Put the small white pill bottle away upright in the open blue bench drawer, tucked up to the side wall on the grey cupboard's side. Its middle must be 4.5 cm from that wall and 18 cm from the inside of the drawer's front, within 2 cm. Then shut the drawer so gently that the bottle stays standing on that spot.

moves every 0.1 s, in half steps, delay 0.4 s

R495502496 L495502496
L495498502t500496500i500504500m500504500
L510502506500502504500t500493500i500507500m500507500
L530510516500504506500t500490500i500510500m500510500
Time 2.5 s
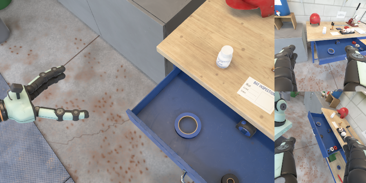C565 R532650170499558582588463528152t500408677i515590678m485590678e437613086 L429665325579543543553485416153t500592677i515409678m485409678e406607210

L550514526499506508500t500490500i500510500m500510500
L569518531500508511500t500491500i500510500m500510500
L582520536500508511500t500493500i500510500m500510500
L588522538500508511500t500494500i500510500m500510500
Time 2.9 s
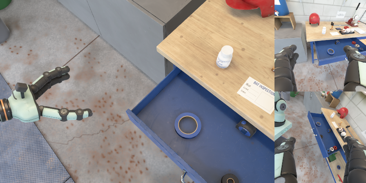C565 R533650169498558581588463528152t500408677i515590678m485590678e438613086 L433666327579545541552486416145t500584677i515417678m485417678e407606211

L590522539499508513500t500494500i500511500m500511500
L590522539499510513500t500493500i500511500m500511500e529494636
L592522540502510511500t500493500i500511500m500511500e530498645
L592522540502508511500t500492500i500511500m500511500
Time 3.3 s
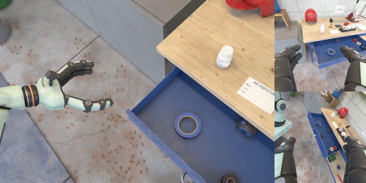C565 R533650169498558581588463528152t500408677i515590678m485590678e438613086 L451670336578552535547489412121t500574677i515430678m485430678e410605218

L590522539499508513500t500492500i500511500m500511500
L590522539499510513500t500492500i500504500m500504500
L590524539501510513500t500491500i500504500m500504500
L591526537501510513500t500491500
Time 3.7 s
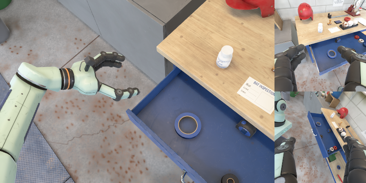C565 R533650169498558581588463528152t500408677i515590678m485590678e438613086 L473675345575559529541493409099t500565677i515444678m485444678e413605229

L590526535499510513500t500501500
L589522537500508511500t500494499i500509499m500509499
L590518539500508511500t500498500i500501500m500501500
L593514538501510509500t500496500i500499500m500499500
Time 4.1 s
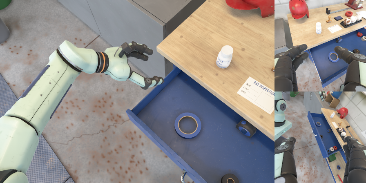C565 R533650169498558581588463528152t500408677i515590678m485590678e438613086 L494681354572566523534495406082t500554677i515450678m485450678e415606245

L589520537501510509500
L583532530500510511500
L577538521498510512500
L573538516498510512500
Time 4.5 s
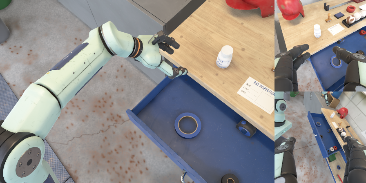C565 R533650169498558581588463528152t500408677i515590678m485590678e438613086 L513685362568571517528496404075t500551677i515454678m485454678e416609260

L563542503496510511500
L551550490495512513500
L535550477493510512500
L517550466494510510500
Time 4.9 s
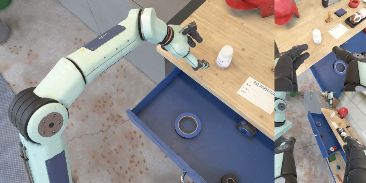C565 R533650169498558581588463528152t500408677i515590678m485590678e438613086 L533690371562577512521498402076t500551677i515452678m485452678e422619282

L498546456493508508500
L483544449
hold
hold
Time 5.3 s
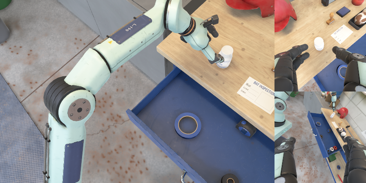C565 R533650169498558581588463528152t500408677i515590678m485590678e438613086 L547694377559580509517499401076t500551677i515452678m485452678e435632295

hold
hold
L477542442
L475542443
hold
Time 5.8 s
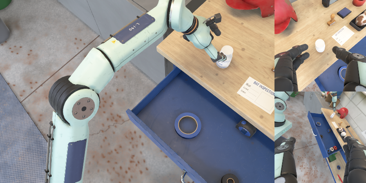C565 R533650169498558581588463528152t500408677i515590678m485590678e438613086 L547694378559580510518499402076t500551677i515452678m485452678e435632296

L477544442
hold
hold
L486554443t500498500i500502500m500502500
L495568442t500495500i500505500m500505500
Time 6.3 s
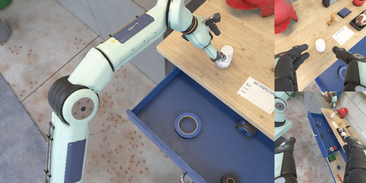C565 R533650169498558581588463528152t500408677i515590678m485590678e438613086 L546693378559580510518499402076t500551677i515452678m485452678e435632296

L505586442491508512500
L512598442t500495500i500505500m500505500
L512598440489510511500t500495500i500505500m500505500e589624569
L505592438t500495500i500505500m500505500
L497582437t500494500i500505500m500505500
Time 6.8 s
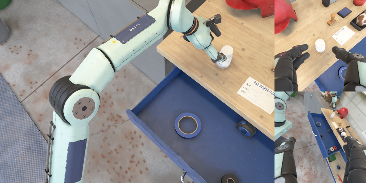C565 R533650169498558581588463528152t500408677i515590678m485590678e438613086 L548695378559580510518499402073t500549677i515454678m485454678e436633296

L492572432t500494500i500505500m500505500
L484566430t500494500i500505500m500505500
Lt500494500i500505500m500505500
Lt500494500i500505500m500505500
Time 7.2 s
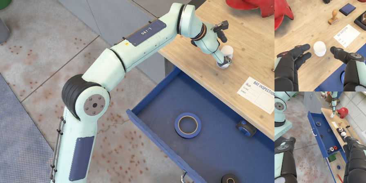C565 R533650169498558581588463528152t500408677i515590678m485590678e438613086 L555706379559580510517499402059t500542677i515460678m485460678e441640301

Lt500494500i500505500m500505500
Lt500494500i500505500m500505500
Lt500498500i500505500m500505500
Li500501500m500505500
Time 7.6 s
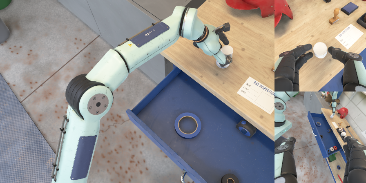C565 R533650169498558581588463528152t500408677i515590678m485590678e438613086 L556708380559580510518500402046t500534677i515466678m485466678e442641301

L480554426t500500499m500505500
Lm500505500
Lt500494498i500504499m500502499
Lt500489497i500507498m500504498
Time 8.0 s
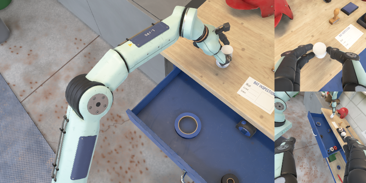C565 R533650169498558581588463528152t500408677i515590678m485590678e438613086 L556708380559580510518500402038t500531678i515469679m485472678e442641301

Lt500485496i500510497m500507497
Li500511497m500509497
L477550427
L475538426489510513500
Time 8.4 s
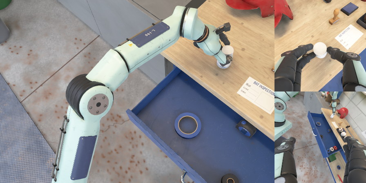C565 R533650169498558581588463528152t500408677i515590678m485590678e438613086 L557707380559580510518500402037t500531677i515470679m485474678e442641301

L471520425
L465500424
L459496424490512513500
L459510424
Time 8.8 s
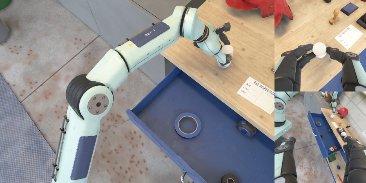C565 R533650169498558581588463528152t500408677i515590678m485590678e438613086 L557706380559580510518500402034t500529677i515470678m485474678e442640301

L463528424
L471544426
L474550430
hold
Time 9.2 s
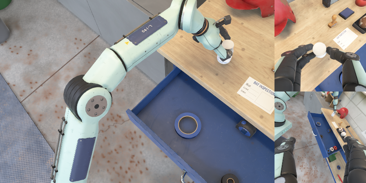C565 R533650169498558581588463528152t500408677i515590678m485590678e438613086 L554696379559580510517499402034t500529677i515470678m485474678e441637299

hold
hold
L466552427489514511500
L456550425489518511500
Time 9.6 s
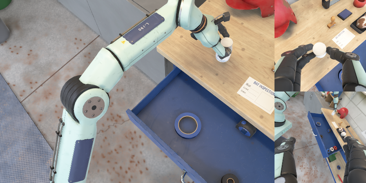C565 R533650169498558581588463528152t500408677i515590678m485590678e438613086 L553694379559580510517500401034t500529677i515470678m485474678e441637298

L440548423489526511500
L426544420490536509500
L413544419488542508500
L407540419488544508500
L404540416488546508500
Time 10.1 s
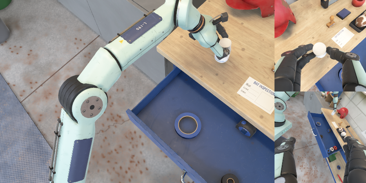C565 R533650169498558581588463529152t500408677i515590678m485590678e438613086 L550693378559580507513500401034t500529677i515470678m485474678e437635298

L405540414488548508500
L407542414488548508500
L407546414486548508500
L407552414487546506500
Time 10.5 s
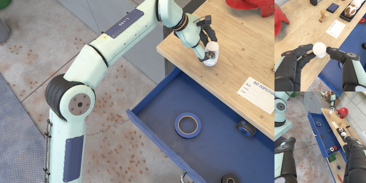C565 R533650169498558581588463529152t500408677i515590678m485590678e438613086 L538693375560580496493500400034t500529677i515470678m485474678e431634299

L407560414487546506500
L410574416486546508500
L417588421486542508500e525608589
L431602424487536506500
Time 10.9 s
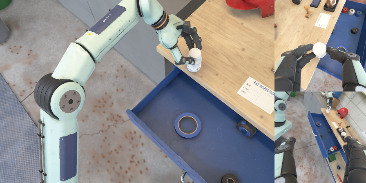C565 R533650169498558581588463529152t500408677i515590678m485590678e438613086 L523695371557580480466501406034t500529677i515470678m485474678e425634300

L441608430488530504500
L457612434486524503500
L468612438488518504500
L477614444
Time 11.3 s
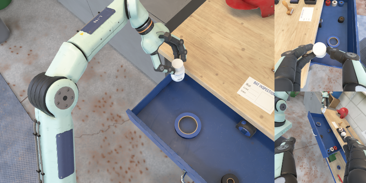C565 R533650169498558581588463529152t500408677i515590678m485590678e438613086 L506707366549580465441501419034t500529677i515470678m485474678e418636304

L482610446
L486598447
L487584450e539624575
L488566453
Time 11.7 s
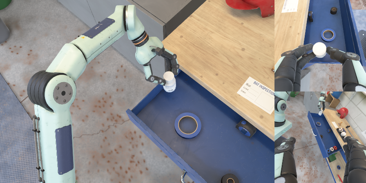C565 R533650169498558581588463528152t500408677i515590678m485590678e438613086 L501723364545580460433500426034t500529677i515470678m485474678e417640307

L486548454
L486536452491506501500
L488534448
hold
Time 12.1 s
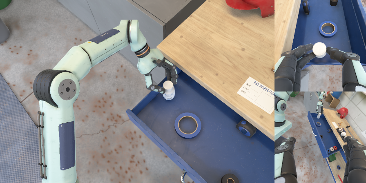C565 R533650169498558581588463528152t500408677i515590678m485590678e438613086 L500742363544580459432499426034t500529677i515470678m485474678e416649313

L489520451
hold
hold
L487518450491504501500t500491498i500508498m500507498
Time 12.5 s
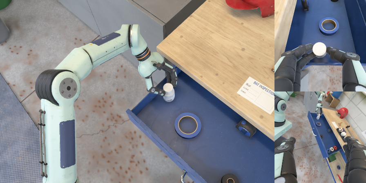C565 R533650169498558581588463528152t500408677i515590678m485590678e438613086 L500746363544580459432500426034t500529677i515470678m485474678e416650314

Lt500497499i500503499m500502499
Lt500501500i500499500m500499500
hold
L488518448489504502500i500499500m500499500
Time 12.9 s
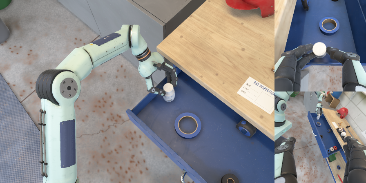C565 R533650169498558581588463528152t500408677i515590678m485590678e438613086 L500746363544580459432500426034t500529677i515470678m485475678e416650314

Lt500501500i500499500m500499500
L487518450491504501500t500503500i500497500m500497500
L489516451t500507500i500493500m500491500
L489504451t500509500i500491500m500488500
